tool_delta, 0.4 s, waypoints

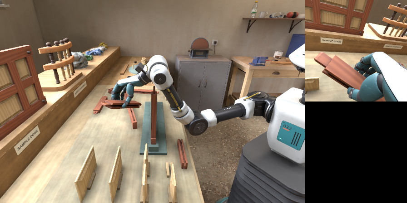R -135 329 648, -32 91 -26, -86 -16 49, 32, tips 15 25 124, 21 71 125, 4 72 125, -13 73 122, -28 70 109. Base. Camera 598, 0 44 90, 100 -1 0

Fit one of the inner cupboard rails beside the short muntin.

R448513436482546516485t499522493i500487497m500494498r500495499l500500500 B500500500
